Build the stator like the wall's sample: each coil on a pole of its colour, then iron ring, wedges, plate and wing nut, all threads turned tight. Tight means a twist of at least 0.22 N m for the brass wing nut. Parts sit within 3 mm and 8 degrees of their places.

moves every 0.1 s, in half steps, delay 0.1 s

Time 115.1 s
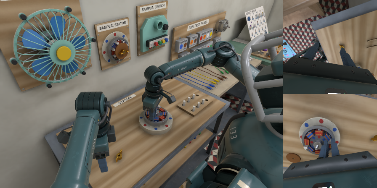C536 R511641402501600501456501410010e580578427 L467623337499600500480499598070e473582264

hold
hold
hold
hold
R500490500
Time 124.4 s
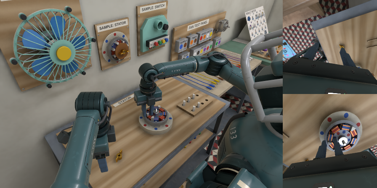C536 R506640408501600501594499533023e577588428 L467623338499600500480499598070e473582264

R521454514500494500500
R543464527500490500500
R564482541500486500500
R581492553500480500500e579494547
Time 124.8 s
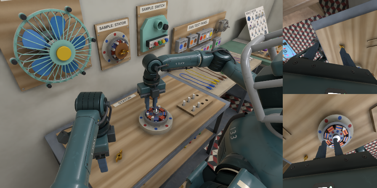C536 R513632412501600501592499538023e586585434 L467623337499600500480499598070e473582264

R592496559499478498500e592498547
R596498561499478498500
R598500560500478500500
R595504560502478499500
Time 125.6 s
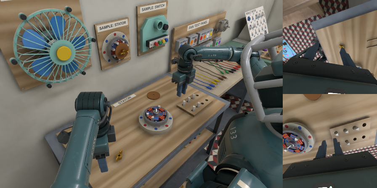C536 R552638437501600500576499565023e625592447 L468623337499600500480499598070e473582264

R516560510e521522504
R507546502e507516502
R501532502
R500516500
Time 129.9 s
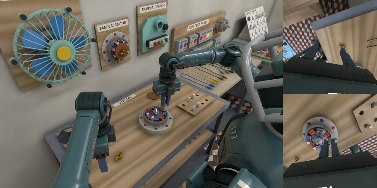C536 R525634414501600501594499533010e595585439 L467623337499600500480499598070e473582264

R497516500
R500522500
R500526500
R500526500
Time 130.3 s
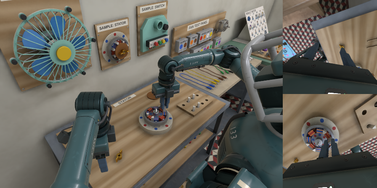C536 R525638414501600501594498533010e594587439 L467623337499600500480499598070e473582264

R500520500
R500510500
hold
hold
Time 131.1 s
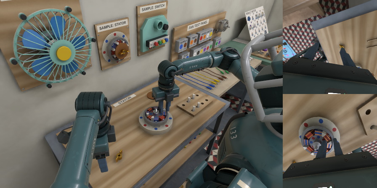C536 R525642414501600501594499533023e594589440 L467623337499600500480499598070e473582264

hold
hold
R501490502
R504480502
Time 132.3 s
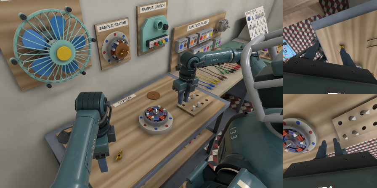C536 R554637426501600500584499555023e625589447 L467623337499600500480499598070e473582264

R588508539499478498500e596522497
R574518530500482497500e579520493
R550536521502488499500
R529550513502494499500
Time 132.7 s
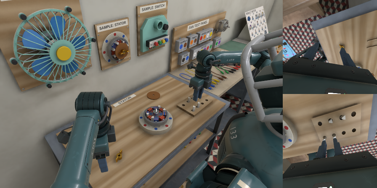C536 R570642433501600500575499566023e643594445 L468623337499600500480499598070e473582264

R513546507
R504530502
R500514500500500500500
hold
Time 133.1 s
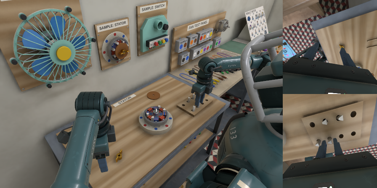C536 R572649434502600500575499566023e645597445 L467623337499600500480499598070e473582264

hold
R500500500
hold
hold
R500500500500500500477
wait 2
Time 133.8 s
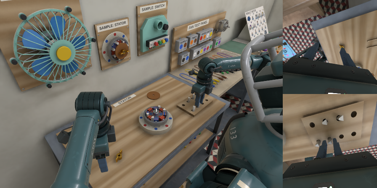C536 R572649434501600500575499566012e645597445 L467623337499600500480499598070e473582264

hold
hold
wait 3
R499490498
R499476498
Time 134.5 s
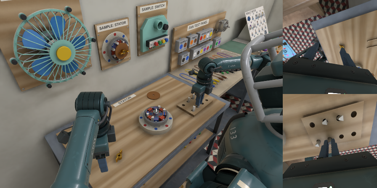C536 R572649434501600500575499566010e645597445 L467623337499600500480499598070e473582264

R496454498500502500500
R491436495500508500500
R477428485500524500500
R463430476500540500500e454456501
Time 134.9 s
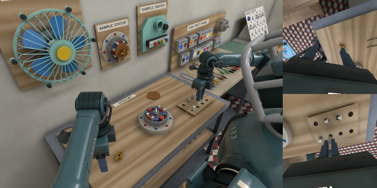C536 R570638433501600500578499562010e641592445 L467623337499600500480499598070e473582264

R444448466500558500500e436454500
R429468454500574500500e422460499
R422488448498582501500e415466494
R416498447498588501500e413466488
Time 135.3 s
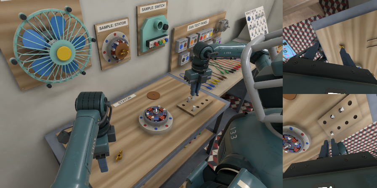C536 R555627423501600501599499511010e625583445 L467623337499600500480499598070e473582264

R416502447501592502500
R416502447501592502500
R415504446500592503500
R416502447498590501500
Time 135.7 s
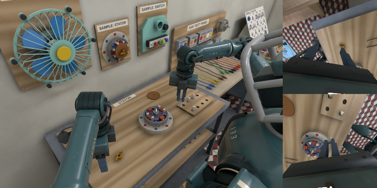C536 R538628413501600501588499452010e604577439 L467623337499600500480499598070e473582264

R424502451500582500500
R435504458501572502500e435478458
R449508469501556502500
R465512479501538502500
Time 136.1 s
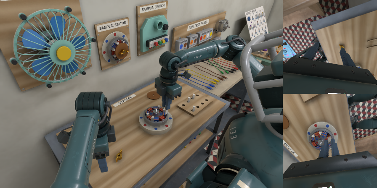C536 R522629402501600502546501411010e589573430 L467623337499600500480499598070e473582264

R483518488500522500500
R493522495
R499514498
hold
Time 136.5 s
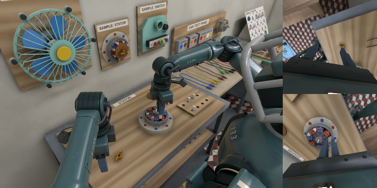C536 R519632400502600502533501406010e586574429 L467623337499600500480499598070e473582264

R501500502
hold
hold
hold
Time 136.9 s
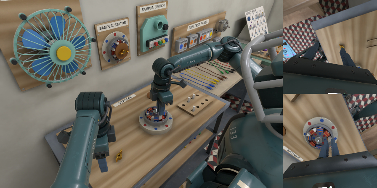C536 R519633400502600502533501406010e586574429 L467623337499600500480499598070e473582264

R500504500498500501500
R501506502
R501508504498502501500
R499510506
R498512504
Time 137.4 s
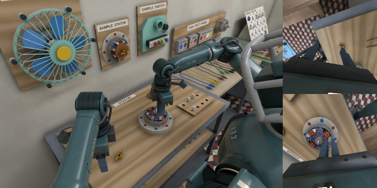C536 R519634401501600500532500405010e587575430 L467623337499600500480499598070e473582264

R500514503
R501522502
R501526502
R501526502
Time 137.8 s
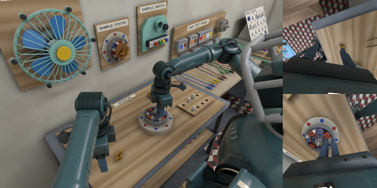C536 R519638401500600500533500405010e587577431 L467623337499600500480499598070e473582264

R500522500
hold
hold
R501502502
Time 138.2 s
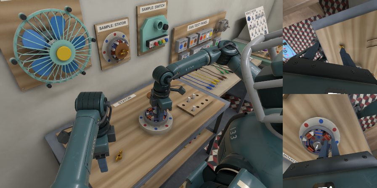C536 R519642401500600500532500405010e586578431 L467623337499600500480499598070e473582264

hold
R501502502500500500513
hold
hold
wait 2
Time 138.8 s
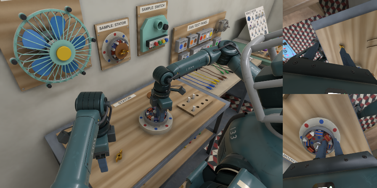C536 R519642402500600500532500405023e586578432 L467623337499600500480499598070e473582264

hold
R500488500
R503480500500502500500
R513482507500510500500
R529488517500522500500
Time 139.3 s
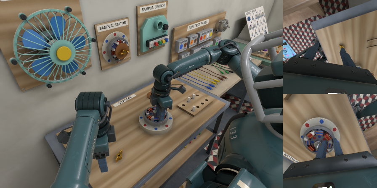C536 R520639402500600500531500405023e588577432 L467623337499600500480499598070e473582264

R554492531500540500500
R575496542502556499500
R588498552502566499500e592480528
R597498556499572498500e605484525
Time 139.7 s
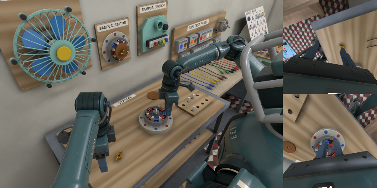C536 R533638409501600501497501400023e604573438 L467623337499600500480499598070e473582264

R601498557499576498500e612492520 L500500500
R599500556502574499500e611500513
R587508550502566499500e596508507
R571518540499554498500e578514504
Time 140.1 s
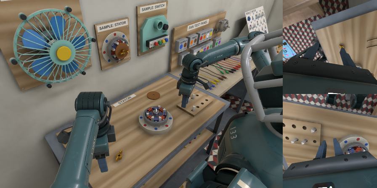C536 R555638421500600501444501417023e628573441 L467623337499600500480499598070e473582264

R548536528499536498500
R529550517502520499500
R512546508502510499500
R504532502
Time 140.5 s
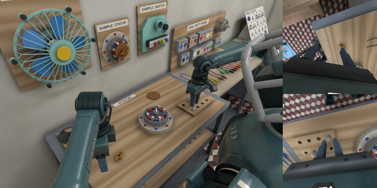C536 R564646427501600501425501433023e635578442 L467623337499600500480499598070e473582264

R500516500
hold
hold
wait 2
R500500500500500500477
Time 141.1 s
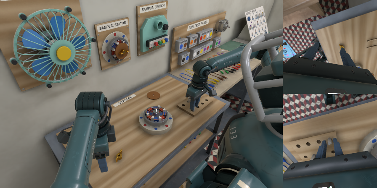C536 R564649427501600501425501434023e635579443 L467623337499600500480499598070e473582264

hold
hold
hold
hold
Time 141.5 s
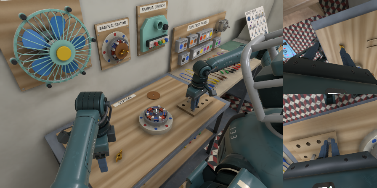C536 R564649427501600501425501434010e635579443 L467623337499600500480499598070e473582264

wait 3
R500490500
R500476500
R496454498500502500500
R491436495500506500500
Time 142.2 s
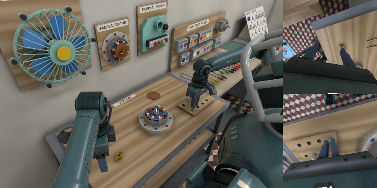C536 R564646427501600501425501434010e635577442 L467623337499600500480499598070e473582264

R474428487500520500500
R458432477500536500500e459452482
R438448465500554500500e434446476
R421468456500568500500e413452472
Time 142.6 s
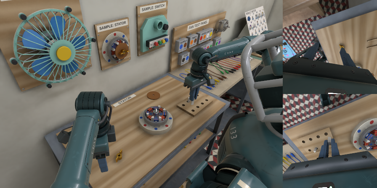C536 R557630423501600501413501451010e627567438 L467623338499600500480499598070e473582264

R408486451500576500500e401460467
R404498449500580500500e399468461
R413502452500578500500e409474458
R422504458500570503500
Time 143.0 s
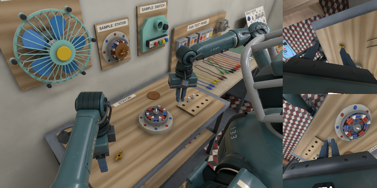C536 R537628412502600501400502507010e605560429 L467623337499600500480499598070e473582264

R441510468500552503500
R461518477500536500500
R481522489500520500500
R495520497
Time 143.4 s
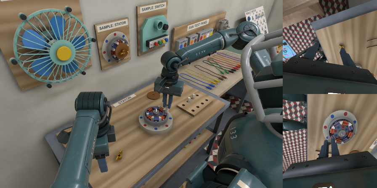C536 R525630406502600501409501542010e594559424 L467623337499600500480499598070e473582264

R500514500
hold
hold
hold
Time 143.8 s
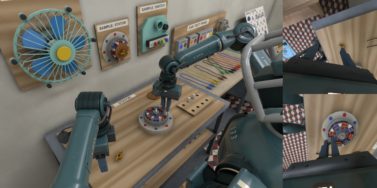C536 R525633406502600501410501543010e594560424 L467623337499600500480499598070e473582264

hold
R500502500498500501500
R499508498
R497510500
R496510501500502500500
R497512503
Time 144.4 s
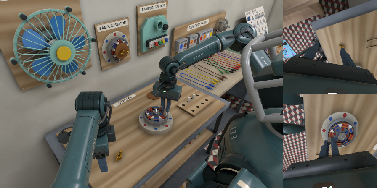C536 R525634406501600500410501543010e594560425 L467623337499600500480499598070e473582264

R498516501
R500522500
R500526500
R500524500
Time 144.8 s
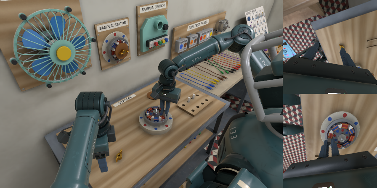C536 R524639406501600500410501544010e592562425 L467623337499600500480499598070e473582264

R500520500
R500512500
hold
hold
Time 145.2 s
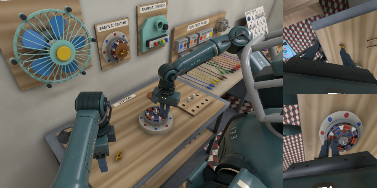C536 R524642406501600500410501544010e592563426 L467623337499600500480499598070e473582264

R500502500500500500513
hold
hold
hold
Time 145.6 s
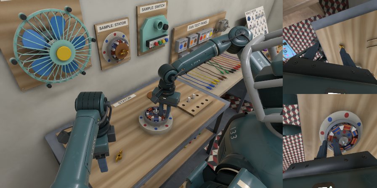C536 R525642406501600501410501544023e592563426 L467623337499600500480499598070e473582264

hold
hold
R500492500
R501482502500498500500
R508478509500492500500
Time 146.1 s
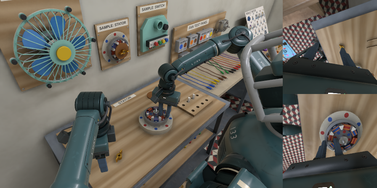C536 R525640406501600501410501543023e592562426 L467623337499600500480499598070e473582264

R518482519500484500500
R532490533500470500500
R546496550500458500500
R560500565500446500500
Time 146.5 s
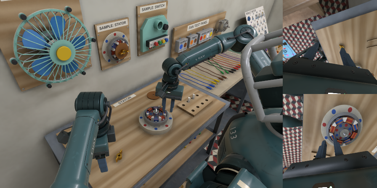C536 R531637413501600500403501523023e601563431 L467623337499600500480499598070e473582264

R569500573500438500500
R572498576500434500500
R573498577500434500500
R572500576500434500500e580526520
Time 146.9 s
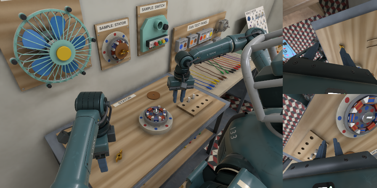C536 R547637430500600500403500475023e620570439 L467623337499600500480499598070e473582264

R568502571499438498500
R556510560500448497500
R543524547502460499500
R530540530500472500500
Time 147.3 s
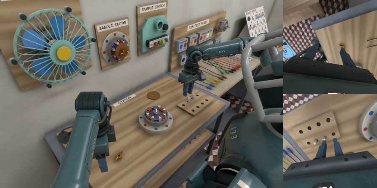C536 R561641444501600499422500437023e633576442 L467623337499600500480499598070e473582264

R517550515500484500500
R506542508
R501526502
R499512498
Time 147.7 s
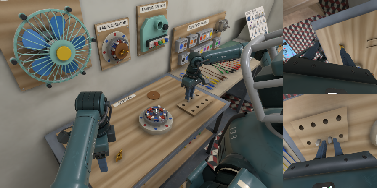C536 R562649445501600499425500434023e635581443 L467623337499600500480499598070e473582264

hold
R500500500
hold
hold
R500500500500500500477
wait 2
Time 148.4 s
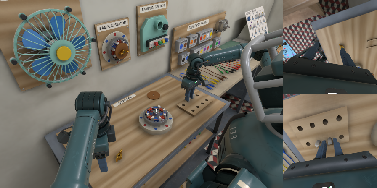C536 R562649445501600499425500434017e635581443 L467623337499600500480499598070e473582264

hold
hold
hold
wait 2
R500490500
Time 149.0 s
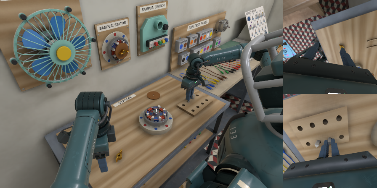C536 R562649445501600499425500434010e635581443 L467623337499600500480499598070e473582264

R499478498
R493460498500496500500
R486448496500492500500e488474492
R471450487500482500500
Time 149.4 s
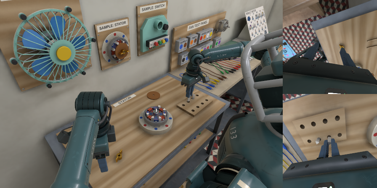C536 R561641444501600499427500431010e634577442 L467623338499600500480499598070e473582264

R454460478500468500500
R432472470500454500500
R416480463500442500500
R406484457500436500500
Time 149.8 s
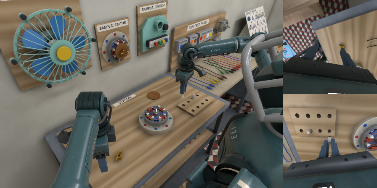C536 R547634438502600499454500411010e620574441 L467623337499600500480499598070e473582264

R405484456501436502500
R406484457501436502500e407496475
R409484458498438501500e411498469
R417484461498442501500
